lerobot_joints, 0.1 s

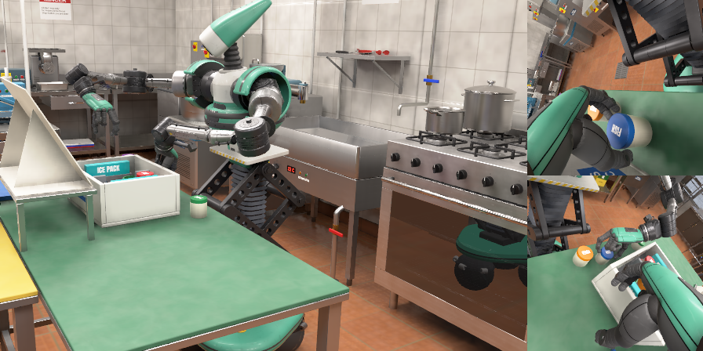R joints 95 50 -79 87 125 -92 -79, 471 -170 203, 0 1 -100, -49 87 1, 70, tips 15 4 125, 24 89 126, 6 89 126, -10 40 66, -22 39 60. L joints 71 51 -80 122 101 -62 -80, 336 30 59, 21 -21 -95, 71 71 0, 57, tips 15 -10 125, 23 -86 126, 7 -80 126, -10 -41 66, -21 -39 60. Torso joints 235. Base. Camera 1091 1772 548, -54 -81 -24, -83 55 3
{"right_j1.pos": 95.2, "right_j2.pos": 50.0, "right_j3.pos": -79.3, "right_j4.pos": 87.3, "right_j5.pos": 125.0, "right_j6.pos": -92.4, "right_j7.pos": -78.8, "right_grip.pos": 73, "right_thumb_x.pos": 15.2, "right_thumb_y.pos": 3.7, "right_thumb_z.pos": 124.7, "right_index_x.pos": 23.7, "right_index_y.pos": 89.2, "right_index_z.pos": 125.5, "right_middle_x.pos": 6.4, "right_middle_y.pos": 89.2, "right_middle_z.pos": 125.5, "right_ring_x.pos": -9.9, "right_ring_y.pos": 40.3, "right_ring_z.pos": 65.8, "right_little_x.pos": -21.6, "right_little_y.pos": 38.7, "right_little_z.pos": 59.6, "left_j1.pos": 70.7, "left_j2.pos": 51.2, "left_j3.pos": -79.7, "left_j4.pos": 121.5, "left_j5.pos": 100.9, "left_j6.pos": -61.9, "left_j7.pos": -80.2, "left_grip.pos": 60, "left_thumb_x.pos": 15.0, "left_thumb_y.pos": -10.3, "left_thumb_z.pos": 124.6, "left_index_x.pos": 23.4, "left_index_y.pos": -85.7, "left_index_z.pos": 125.9, "left_middle_x.pos": 6.5, "left_middle_y.pos": -79.6, "left_middle_z.pos": 125.8, "left_ring_x.pos": -9.8, "left_ring_y.pos": -40.6, "left_ring_z.pos": 66.5, "left_little_x.pos": -21.0, "left_little_y.pos": -38.7, "left_little_z.pos": 59.7, "t1.pos": 235.3, "forward.pos": 0.0, "left.pos": 0.0, "turn_left.pos": 0.0}

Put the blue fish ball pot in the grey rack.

{"right_j1.pos": 95.2, "right_j2.pos": 50.0, "right_j3.pos": -79.3, "right_j4.pos": 87.3, "right_j5.pos": 125.0, "right_j6.pos": -92.4, "right_j7.pos": -78.8, "right_grip.pos": 73, "right_thumb_x.pos": 15.3, "right_thumb_y.pos": 3.2, "right_thumb_z.pos": 124.7, "right_index_x.pos": 23.7, "right_index_y.pos": 89.4, "right_index_z.pos": 125.5, "right_middle_x.pos": 6.3, "right_middle_y.pos": 89.4, "right_middle_z.pos": 125.5, "right_ring_x.pos": -9.9, "right_ring_y.pos": 40.3, "right_ring_z.pos": 65.9, "right_little_x.pos": -21.4, "right_little_y.pos": 38.7, "right_little_z.pos": 59.7, "left_j1.pos": 70.4, "left_j2.pos": 51.1, "left_j3.pos": -79.9, "left_j4.pos": 121.3, "left_j5.pos": 100.7, "left_j6.pos": -61.7, "left_j7.pos": -80.6, "left_grip.pos": 52, "left_thumb_x.pos": 15.0, "left_thumb_y.pos": -14.3, "left_thumb_z.pos": 124.6, "left_index_x.pos": 23.4, "left_index_y.pos": -83.2, "left_index_z.pos": 125.9, "left_middle_x.pos": 6.5, "left_middle_y.pos": -73.7, "left_middle_z.pos": 125.8, "left_ring_x.pos": -9.8, "left_ring_y.pos": -40.6, "left_ring_z.pos": 66.5, "left_little_x.pos": -20.7, "left_little_y.pos": -38.6, "left_little_z.pos": 59.7, "t1.pos": 235.4, "forward.pos": 0.0, "left.pos": 0.0, "turn_left.pos": 0.0}
